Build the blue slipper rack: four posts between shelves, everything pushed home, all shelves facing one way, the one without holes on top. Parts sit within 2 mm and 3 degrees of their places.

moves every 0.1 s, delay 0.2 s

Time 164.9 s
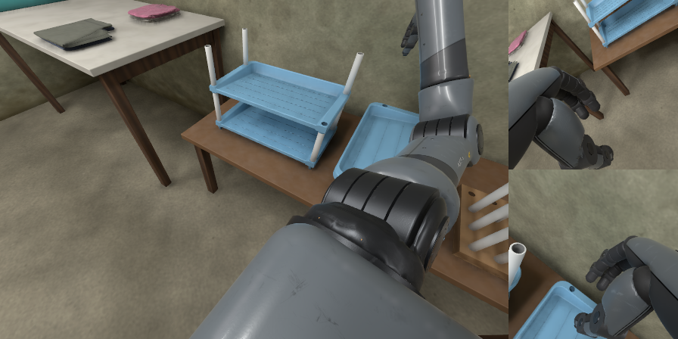C548 R613550411500600501553500585042t517518623i526576625m506576625r487540566e589563324 L372545283500600500467500405047t517485623i526422624m506421624r485422621e385554197 E450550

R540508462500509499500e510514478
R539509462499509499500e510511477
R539509461499510500500e509509479
R539511462499510500500
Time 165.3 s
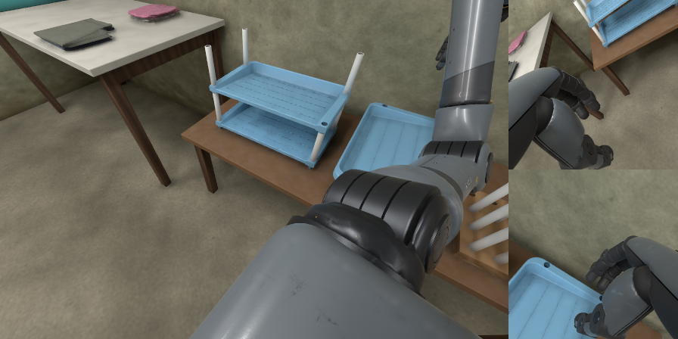C548 R630554394500600501563499577042t517518623i526576625m506576625r487540566e593569315 L372545283500600500467500405047t517485623i526422624m506421624r485422621e385554197 E450550

R538513463500511500500
R537515464500511500500
R537517464499512499500
R536520464499513499500
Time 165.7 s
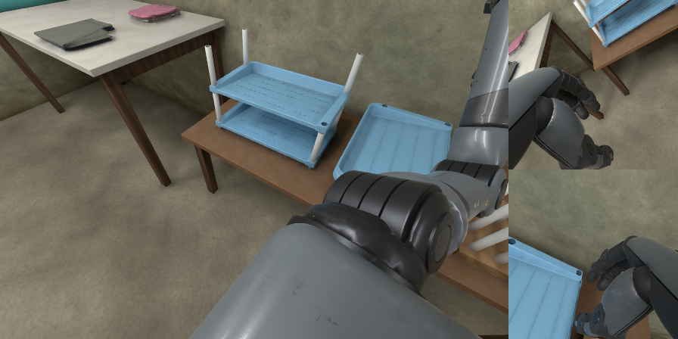C548 R646559378500600501575500566042t517518623i526576625m506576625r487540566e596574307 L372545283500600500467500405047t517485623i526422624m506421624r485422621e385554197 E450550

R535523465500513500500
R534526466500514500500
R533527467500514500500e501510480
R533521463500512500500
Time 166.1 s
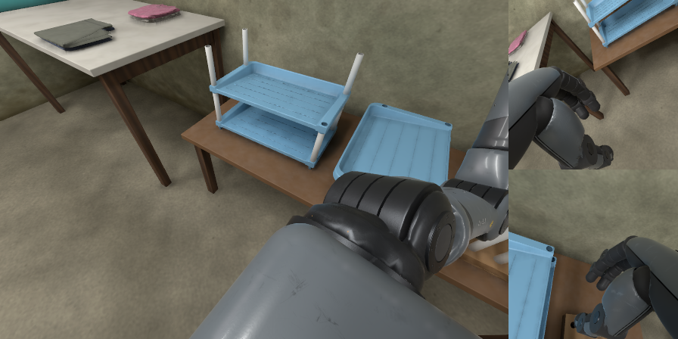C548 R662569363500600501586500550042t517518623i526576625m506576625r487540566e596579299 L372545283500600500467500405047t517485623i526422624m506421624r485422621e385554197 E450550

R533512459500511500500
R532509457499510499500
R531511458499509499500
R531516459500510500500
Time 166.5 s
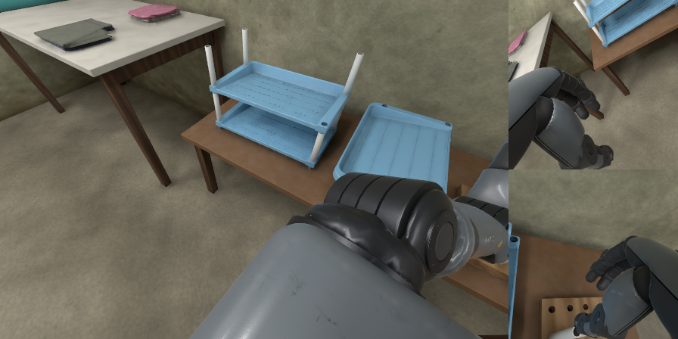C548 R676576346500600500594500535042t517518623i526576625m506576625r487540566e598580291 L372545283500600500467500405047t517485623i526422624m506421624r485422621e385554197 E450550

R529521460500510500500
R524530467500509500500
R518538475500507499500
R510540487500504499500
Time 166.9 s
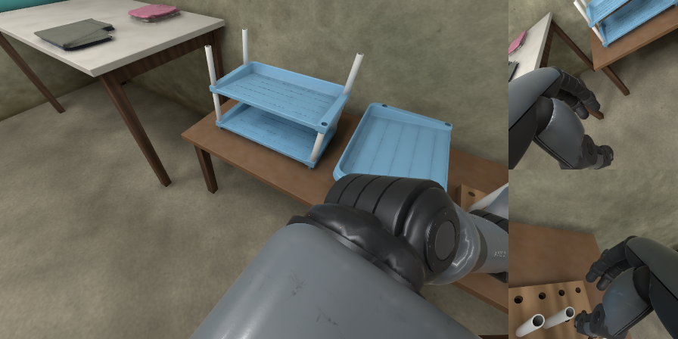C548 R688585329499600501598500521042t517518623i526576625m506576625r487540566e598582284 L372545283500600500467500405047t517485623i526422624m506421624r485422621e385554197 E450550

R504536496
R500521500
R499507500
hold
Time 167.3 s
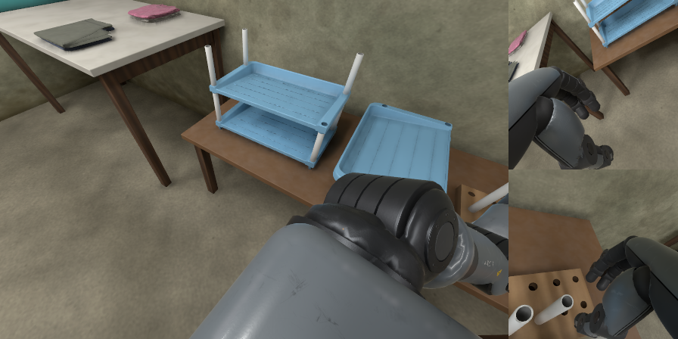C548 R691599326500600501598500518042t517518623i526576625m506576625r487540566e594587282 L372545283500600500467500405047t517485623i526422624m506421624r485422621e385554197 E450550

hold
R500508505
R501517509
R501523509
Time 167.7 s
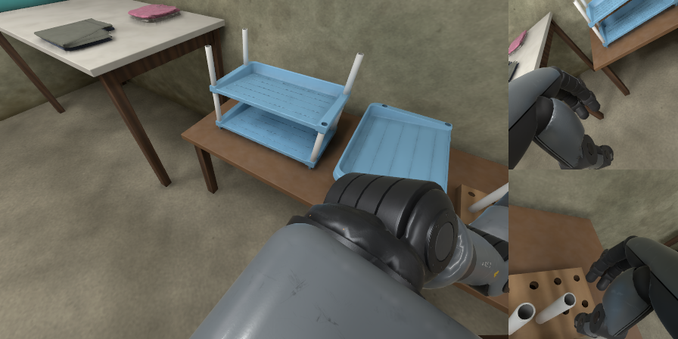C548 R691601327500600501598500518042t517518623i526576625m506576625r487540566e594588282 L373545283500600500467500405047t517485623i526422624m506421624r485422621e385554197 E450550

R500524506499501500500
R499526503
R500525501500500500500t500502501i500496500m500497500
R500524499t500508501i499491500m500491500
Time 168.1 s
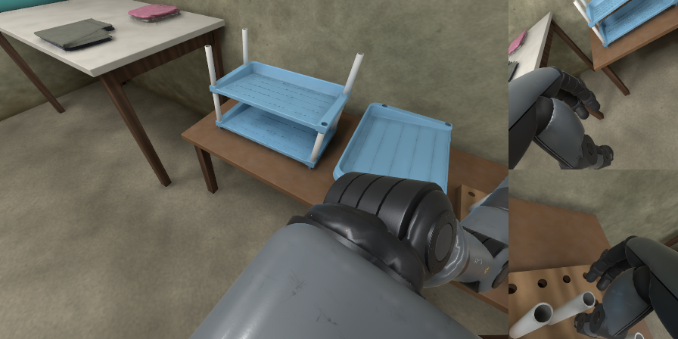C548 R691611329500600500599500517042t517518623i526576625m506576625r487540566e592591284 L372545283500600500467500405047t517485623i526422624m506421624r485422621e385554197 E450550

R500521499t500512500i499487500m500488500
R500513500t500512500i499489500m500488500
Rt500505500m500494500
Rt500504500m500497500
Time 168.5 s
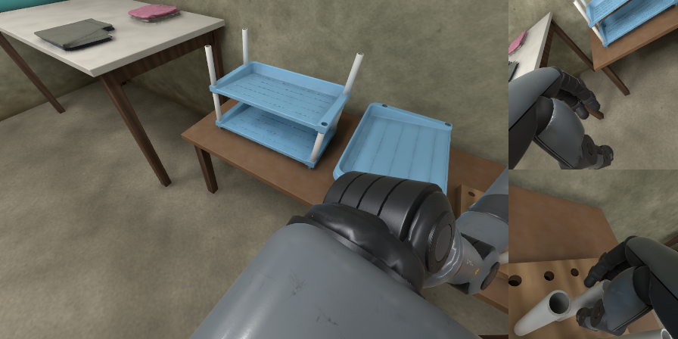C548 R691620329500600500598500517019t517528624i525564625m506564625r487540566e590593283 L372545283500600500467500405047t517485623i526422624m506421624r485422621e385554197 E450550

Rt501508497i500495498m500496498
Rt503522492i499488496m500489495r500501498
Rt504530488i499484494m500485493r500500497
Rt502522492i499488496m500489495r500500497
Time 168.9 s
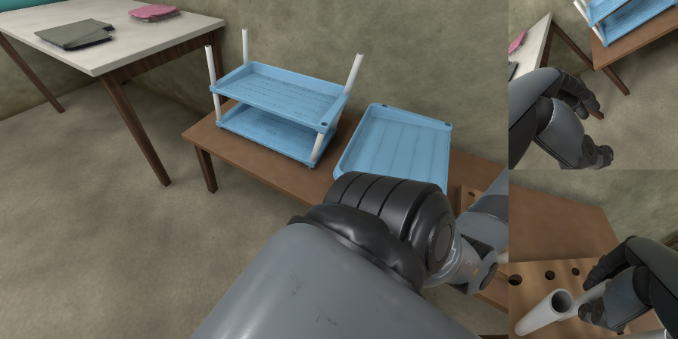C548 R691620329500600500599500517014t517531623i525561625m506562625r487540566e590593283 L372545283500600500467500405047t517485623i526422624m506421624r485422621e385554197 E450550

Rt502517494i499490497m500491496r500500497
Rt502516495i499491497m500492496r500500497
R500498500t501514495i499492497r500500497
R500488500t501513496m500493497r500500497
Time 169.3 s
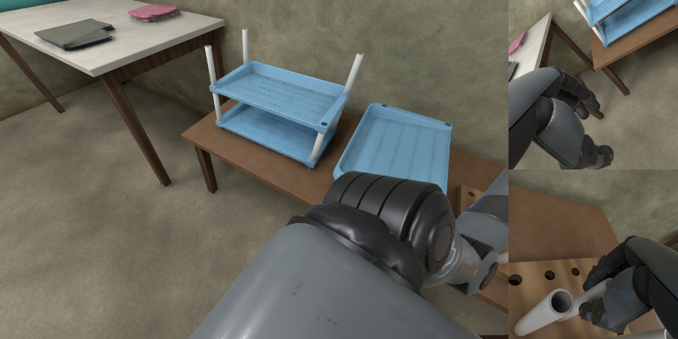C548 R691620329500600500599500517013t517531623i525561625m506561624r487540562e590593283 L372545283500600500467500405047t517485623i526422624m506421624r485422621e385554197 E450550

R500477500t502517494i499491497m500492496
R500465500t504529488i499485495m500486494r500501498
R500456500t505535484i499482493m500483492
R500449500t505536483i498480492m500482491r500501499
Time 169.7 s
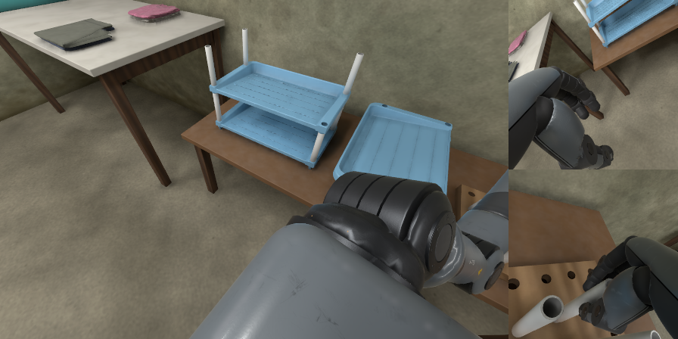C548 R691611329500600500599500517013t517531623i525560624m506561624r487541559e592591283 L372545283500600500467500405047t517485623i526422624m506421624r485422621e385554197 E450550

R500446500r500501499
R500445500m500481491r500501499
R499445500r500501499
R495446502500499500500
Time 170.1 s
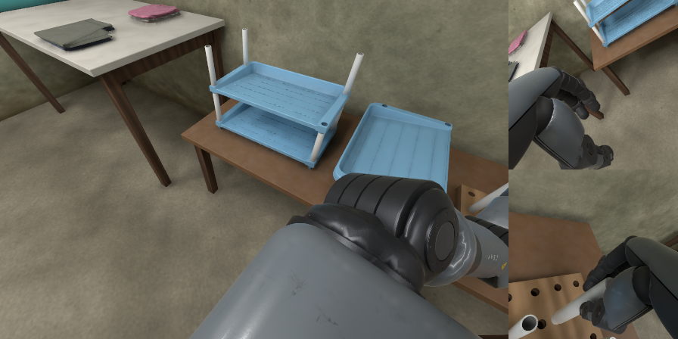C548 R691588329500600500599500517012t516532623i525560625m506561624r487542557e598581285 L372545283500600500467500405047t517485623i526422624m506421624r485422621e385554197 E450550

R489449505500497500500
R475460512500494500500
R461472518500492500500
R454482521500490500500t506538481i498479491m500480489
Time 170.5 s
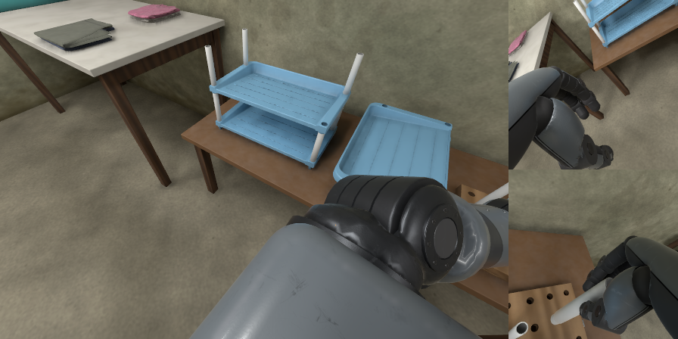C548 R685567332500600500598500522012t516532623i525560625m506561625r486543557e601573287 L372545283500600500467500405047t517485623i526422624m506421624r485422621e385554197 E450550

R452487523500490501500t507542477i498477489m500478487
R451490523500491501500t508546473i498474488m500476486
R450491524500491501500t508547471i498473487m500474485
R450492524500491501500
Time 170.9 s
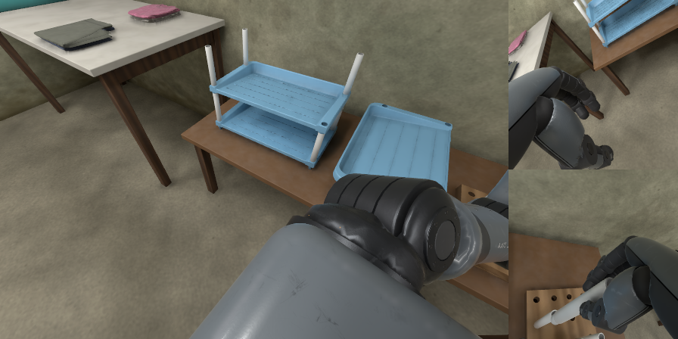C548 R665560341501600500594499535012t516532623i525560625m506561625r486543557e599578290 L372545283500600500467500405047t517485623i526422624m506421624r485422621e385554197 E450550

R450492524500491501500e500502497
R450493524500492501500e509490478
R450494523500492501500e511484474
R449496523500492501500e510482482
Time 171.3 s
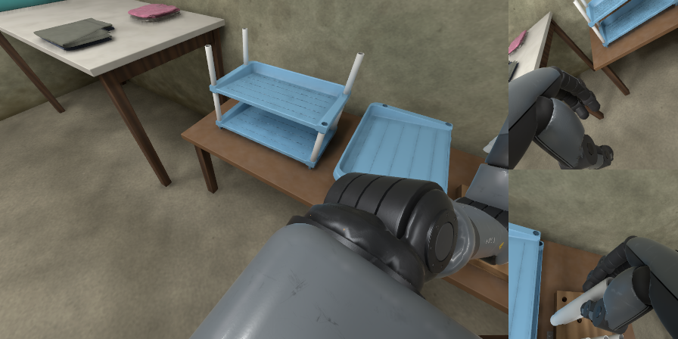C548 R644556351501600500588499547011t515532622i525560625m506561625r486543557e599579288 L372545283500600500467500405047t517485623i526422624m506421624r485422621e385554197 E450550

R449497524500492501500e508483490
R450497524500493501500e507483497
R450497524500493502500e506482503
R449498524500493502500e505483508
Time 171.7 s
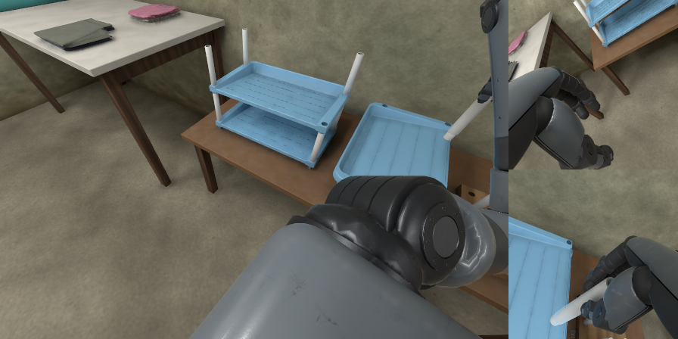C548 R625555360501600500583499555011t515532622i525560625m506561625r486543557e602573284 L372545283500600500467500405047t517485623i526422624m506421624r485422621e385554197 E450550

R449498524501493501500e504483512
R450498524501493501500e502484518
R450498524500493501500e501484521
R450498524500493500500e499483525
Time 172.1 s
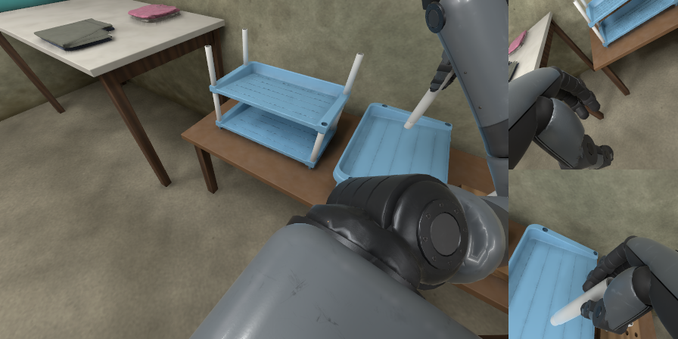C548 R600553371500600500576500564011t515532622i525560625m506561625r486543557e604564289 L372545283500600500467500405047t517485623i526422624m506421624r485422621e385554197 E450550

R450499523500493500500e497485526
R450497523500493501500t511546472m500473484e494485530
R451496523500493501500e491485533
R454500522501494501500e490486530
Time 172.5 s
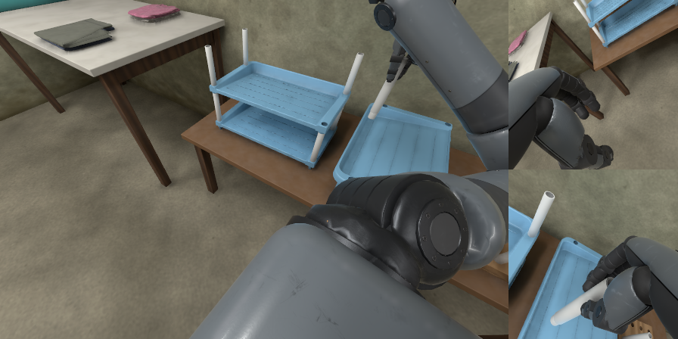C548 R578553382500600500569500572011t515532622i525560625m506561625r486543557e603557301 L373545283500600500467500405047t517485623i526422624m506421624r485422621e385554197 E450550

R459506520501494501500e492488522
R475518512
R491528504
R500521500
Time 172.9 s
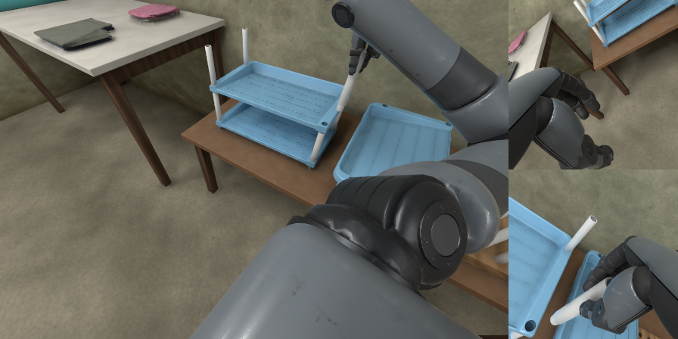C548 R562555390500600500564500577012t517532623i525560625m506561625r486543557e600551310 L372545283500600500467500405047t517485623i526422624m506421624r485422621e385554197 E450550

hold
R500500499500499500500
hold
hold
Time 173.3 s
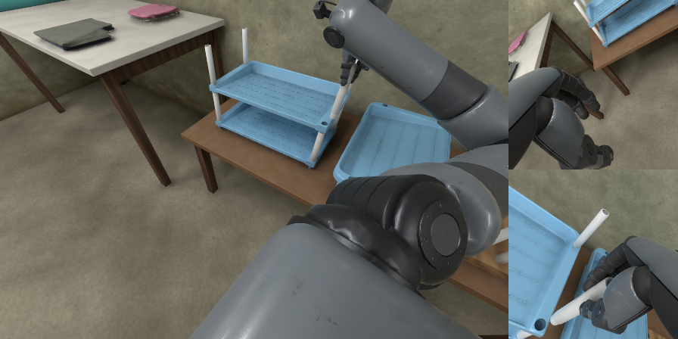C548 R562561390500600500563500577012t517532623i525560625m506561625r486543557e600553308 L372545283500600500467500405047t517485623i526422624m506421624r485422621e385554197 E450550

hold
hold
R493503499501500499500
R487506498502500499500
R485507498502500499500
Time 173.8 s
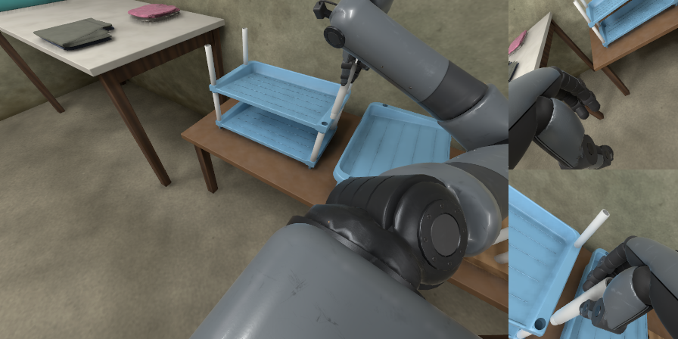C548 R560561389500600501563499578012t517532623i525560625m506561625r486543557e600553308 L372545283500600500467500405047t517485623i526422624m506421624r485422621e385554197 E450550

R488507498502500499500
R494507499
R500507500
R502506500
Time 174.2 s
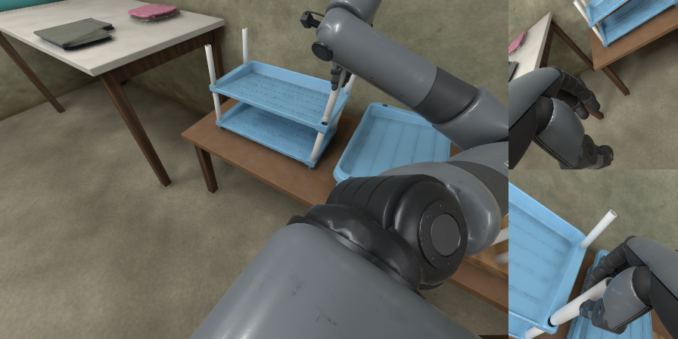C548 R556565389502600503563496578012t517532623i525560625m506561625r486543557e600553309 L373545283500600500467500405047t517485623i526422624m506421624r485422621e385554197 E450550

R502506500
R501507500e501498497
R500507500
R500504500
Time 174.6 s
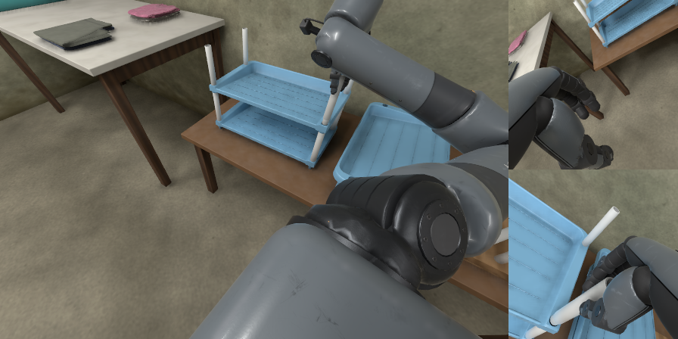C548 R556568389502600503563496578012t517532623i525560625m506561625r486543557e601554307 L373545283500600500467500405047t517485623i526422624m506421624r485422621e385554197 E450550

hold
hold
R500502500t504526490i499486495m500486493
R501504500t500501500i500499500m500499500
R501505500t500499500i500501500m500501500
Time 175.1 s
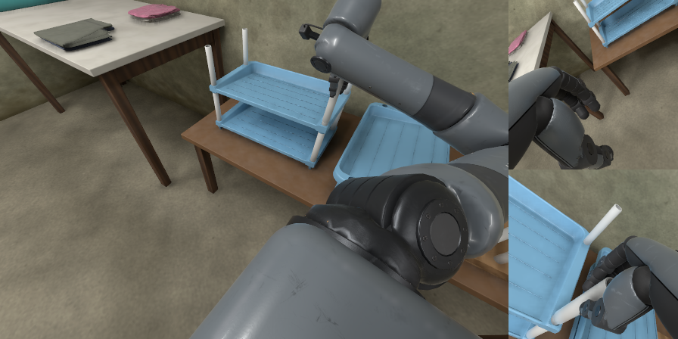C548 R556569389502600503563496578012t517532623i525560625m506561625r486543557e601554307 L372545283500600500467500405047t517485623i526422624m506421624r485422621e385554197 E450550

R500505500t500499500i500501500m500501500
R500507500502500499500t500499499i500502499m500502499
R500511500504500497500t500499499i500502499m500502499e501506495
R500515500505500495500t500493500i501509500m500508500r500499504e500512496
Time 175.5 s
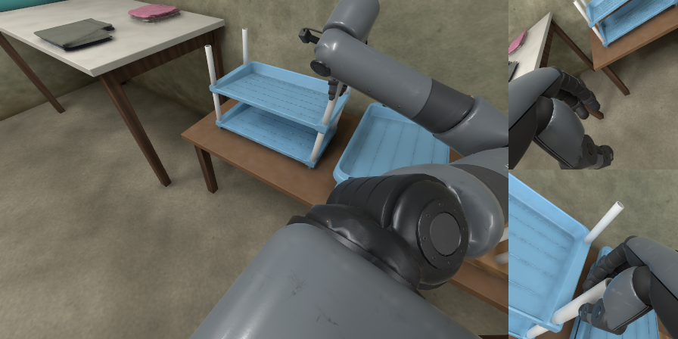C548 R557571389502600503563496578017t516529623i525562625m506563625r486543557e601554306 L372545283500600500467500405047t517485623i526422624m506421624r485422621e385554197 E450550

R500517500505500495500t501487500i501513500m500513500r500498506e499516496
R500516500505500496500t500490501r500498507e500514494
R499514500504500497500m500506500r500499505e499508497
R500514500502500498500m500501500r500500504e500509496
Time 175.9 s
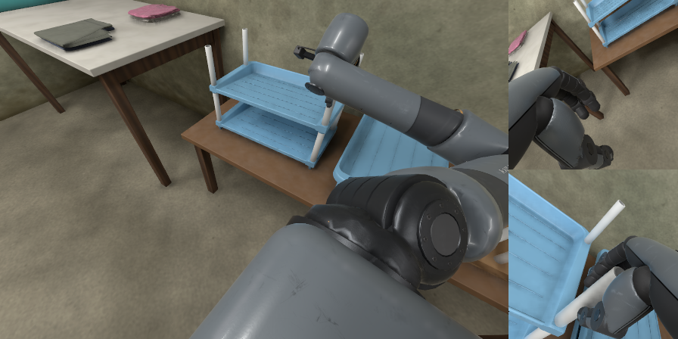C548 R557578389508599511562486577036t517520623i526573625m506573625r487541561e601560304 L372545283500600500467500405047t517485623i526422624m506421624r485422621e385554197 E450550

R500513500e499510497
R500515500e499510497
R501519500e499511496
hold
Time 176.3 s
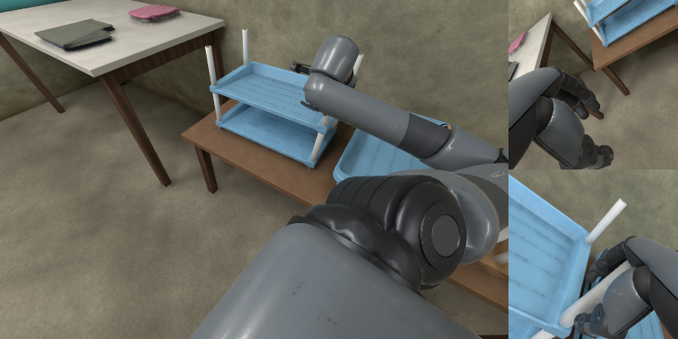C548 R557581390511598515562481576043t516517623i526576624m506576625r487540566e601564304 L373545283500600500467500405047t517485623i526422624m506421624r485422621e385554198 E450550

R502518501
hold
hold
R502505501
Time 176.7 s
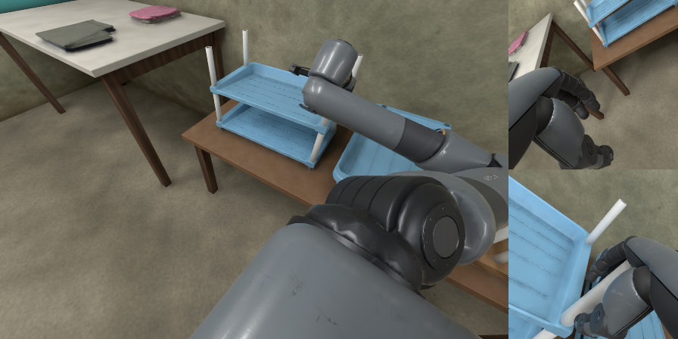C548 R557582390511598516562481576042t516517623i526576624m506576625r487541566e600565304 L373546283500600501467501405047t517485623i526422624m506421624r485422621e385554198 E450550

R501490501
R501471502497500501500
R500454500497500503500e494492519
R500447499496500504500e492487524
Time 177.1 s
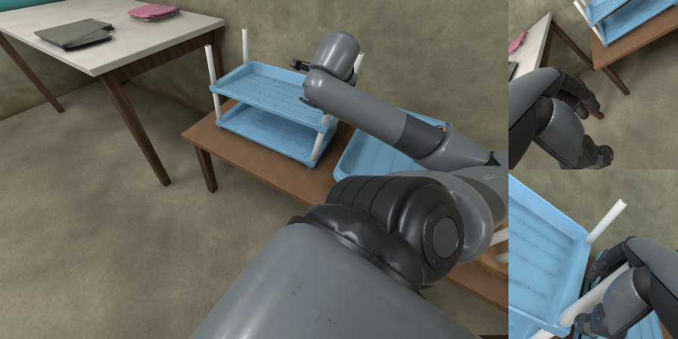C549 R556579389510599513562484577042t516517623i526576624m506576625r487541566e600565304 L372545283500600500467500405047t517485623i526422624m506421624r485422621e385554197 E450550

R501447500494500505500t500499500i500502500m500502500e496473520 L501500500
R503449502493498505500e501458511 L506500505
R504450501493495504500e501455507 L513502508500499500500
R507455502496490503500e500472504 L524509516500497500500
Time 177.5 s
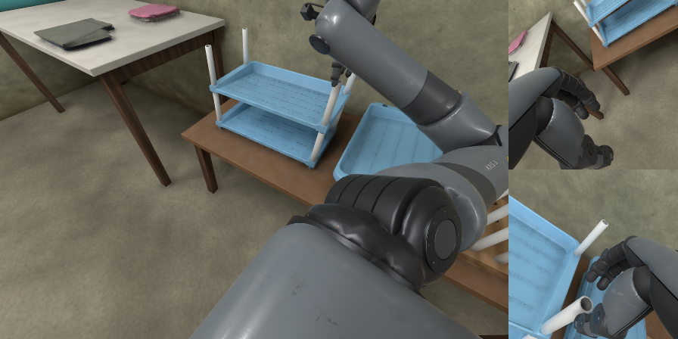C548 R557554389503600504562495578044t516516623i526577624m506577625r487541566e598554313 L373545283500600500467500405047t517485623i526422624m506421624r485422621e385554197 E450550

R510464503499485501500 L533516523500496500500
R511478504500486500500 L532520522500496500500
R510489504500489500500 L525521516500497500500
R505496502500494500500 L513514508
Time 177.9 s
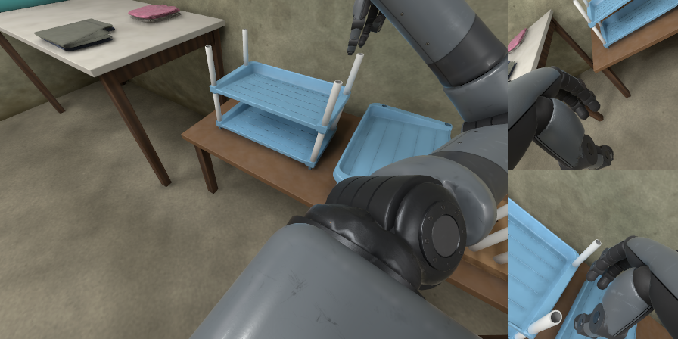C548 R560538390500600500547500588045t516516623i526578624m506578625r487541566e597547315 L385551292500600500472500404047t517485623i526422624m506421624r485422621e385558200 E450550

L504505502
hold
hold
E502500
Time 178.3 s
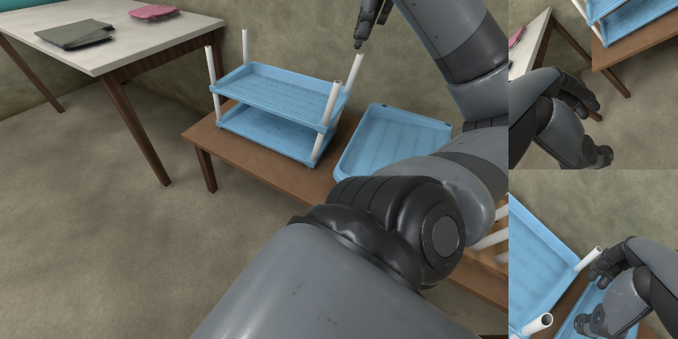C548 R562537391500600500542500591045t516516623i526578624m506578625r487541566e597547315 L389555294500600500474500404047t517485623i526422624m506421624r485422621e386560200 E450550

E518500
E547500
E581500
E607500
E617500
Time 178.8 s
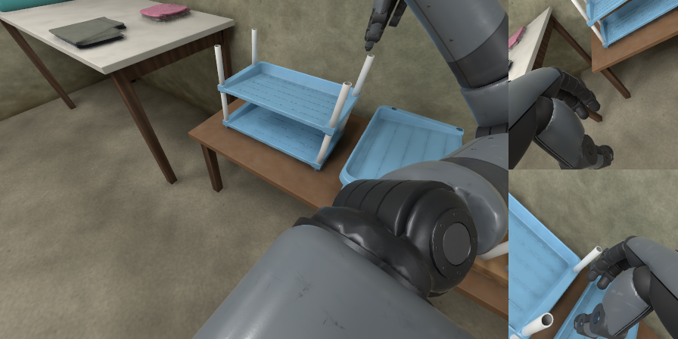C548 R578537383500600500552500586045t516516623i526578624m506578625r487541566e605547304 L396555306500600500463500407047t517485623i526422624m506421624r485422621e382560213 E456550

E608500
E582500
hold
hold
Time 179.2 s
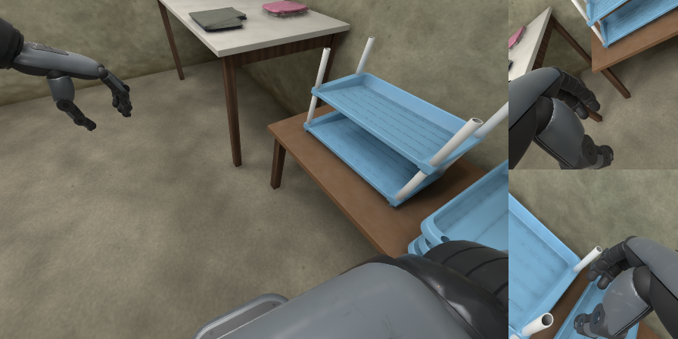C548 R637537331500600500585500553045t516516623i526578624m506578625r487541566e625547248 L439555345500600500425500434047t517485623i526422624m506421624r485422621e385560269 E483550

hold
hold
hold
hold
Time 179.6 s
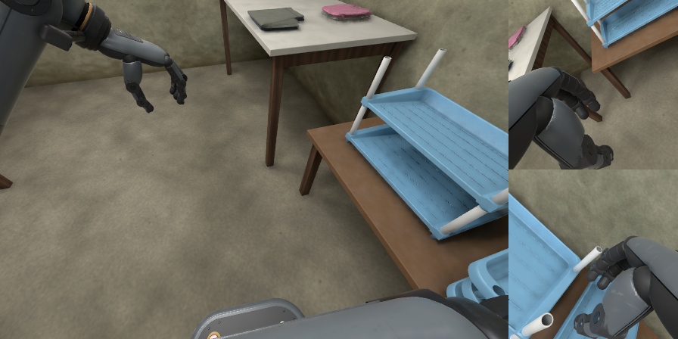C548 R647537315500600500591500542045t516516623i526578624m506578625r487541566e625547234 L452555351500600500418500443047t517485623i526422624m506421624r485422621e389560282 E490550

hold
R500498499 L500499500
R500493499e500493499 L500494500e500494500
R500486500e500485498 L500486500e500486500
R500479500e500480499 L500479499e500480500
R500474500e500478502 L500474499e500476501
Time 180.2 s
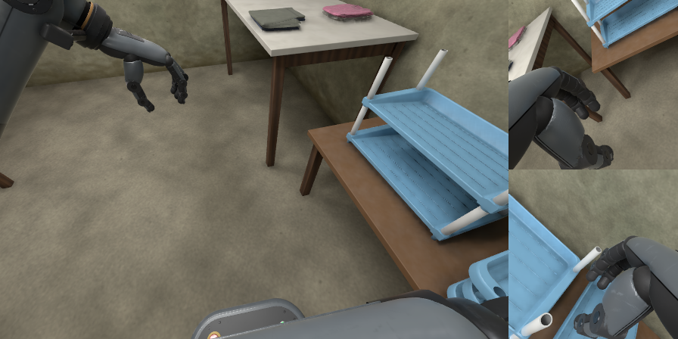C548 R647537314500600500591500542045t516516623i526578624m506578625r487541566e625546233 L452554351500600500418500443047t517485623i526422624m506421624r485422621e389558282 E490550

R500475500e500478502 L500475500e501477502
R500479500e500480500 L500479500e501480501
R500480500e500481499 L500480500e500480500
R500481500e500482499 L500481500e500480499
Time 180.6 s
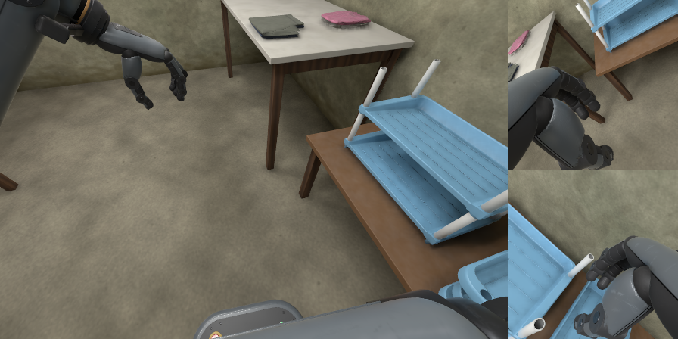C548 R647535315500600500591500542045t516516623i526578624m506578625r487541566e625545234 L452553351500600500418500443047t517485623i526422624m506421624r485422621e389558282 E490550

R500480499e500480499 L500480500e500480500
R500481500e500481499 L500481500e500481500
R500484500e500483498 L499484500e499483499
R500490500e499487496 L499491500e499487498
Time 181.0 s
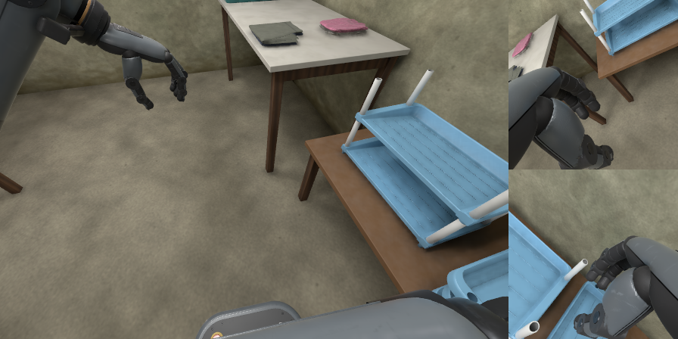C548 R647535315500600500591500542045t516516623i526578624m506578625r487541566e625545234 L452553351500600500418500443047t517485623i526422624m506421624r485422621e389558282 E490550

L500497500
R499500500
hold
hold
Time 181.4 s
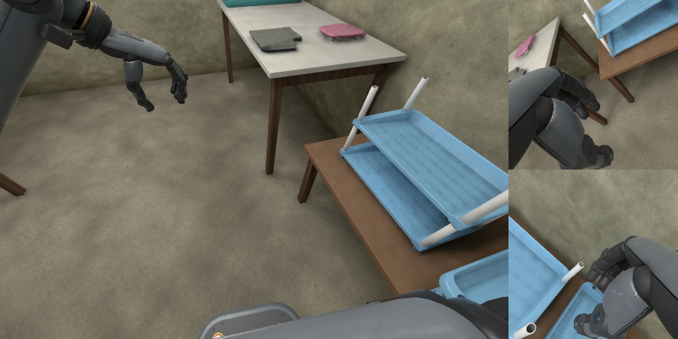C548 R647537315500600500591500542045t516516623i526578624m506578625r487541566e625547233 L452555352500600500418500443047t517485623i526422624m506421624r485422621e389560282 E490550

hold
B498500500
B493500499
B485500498
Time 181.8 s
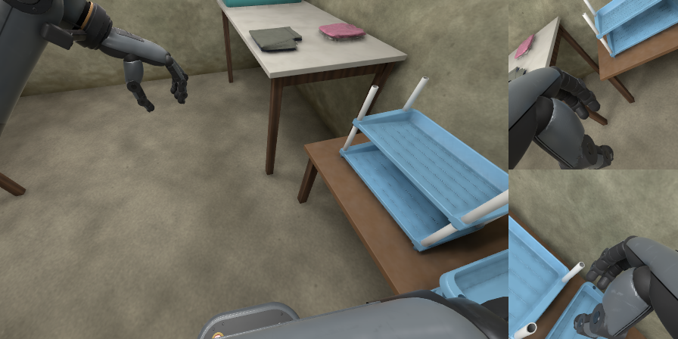C548 R647537315500600500591500542045t516516623i526578624m506578625r487541566e625547233 L452554351500600500418500443047t517485623i526422624m506421624r485422621e389559281 E490550

B477500497
B470500495
B463500493
B456501492
